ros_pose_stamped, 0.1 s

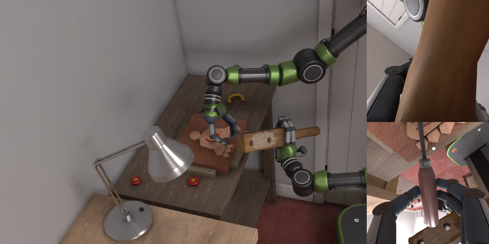R 678 38 137, -38 39 -84, -72 -69 0, 22, tips 0 -19 145, 12 20 145, -12 20 146. L 484 17 199, 8 -70 71, 59 -55 -60, 0, tips 0 1 142, 12 -2 144, -12 -7 142. Base. Camera 516 1301 1275, 19 -76 -63, -98 -11 -16
right_pose: {position: {x: 0.6783, y: 0.0384, z: 0.1365}, orientation: {x: -0.881, y: 0.377, z: 0.263, w: 0.111}}
right_gripper: {position: 0.0218}
right_thumb: {thumb_x: 0.0000, thumb_y: -0.0189, thumb_z: 0.1446}
right_index: {index_x: 0.0115, index_y: 0.0198, index_z: 0.1452}
right_middle: {middle_x: -0.0115, middle_y: 0.0201, middle_z: 0.1457}
left_pose: {position: {x: 0.4842, y: 0.0172, z: 0.1995}, orientation: {x: 0.083, y: 0.370, z: -0.875, w: 0.300}}
left_gripper: {position: 0.0000}
left_thumb: {thumb_x: 0.0000, thumb_y: 0.0008, thumb_z: 0.1419}
left_index: {index_x: 0.0115, index_y: -0.0023, index_z: 0.1437}
left_middle: {middle_x: -0.0115, middle_y: -0.0068, middle_z: 0.1416}
base: {forward: 0.0000, left: 0.0000, turn_left: 0.000}

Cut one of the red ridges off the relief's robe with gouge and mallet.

right_pose: {position: {x: 0.6803, y: 0.0381, z: 0.1353}, orientation: {x: -0.881, y: 0.378, z: 0.263, w: 0.111}}
right_gripper: {position: 0.0068}
right_thumb: {thumb_x: 0.0000, thumb_y: 0.0047, thumb_z: 0.1339}
right_index: {index_x: 0.0115, index_y: -0.0005, index_z: 0.1370}
right_middle: {middle_x: -0.0115, middle_y: 0.0007, middle_z: 0.1375}
left_pose: {position: {x: 0.5065, y: -0.0081, z: 0.1785}, orientation: {x: 0.035, y: 0.383, z: -0.913, w: 0.133}}
left_thumb: {thumb_x: 0.0000, thumb_y: -0.0174, thumb_z: 0.1295}
left_index: {index_x: 0.0115, index_y: 0.0137, index_z: 0.1363}
left_middle: {middle_x: -0.0115, middle_y: -0.0014, middle_z: 0.1391}
base: {forward: -0.0001, left: 0.0002, turn_left: 0.001}
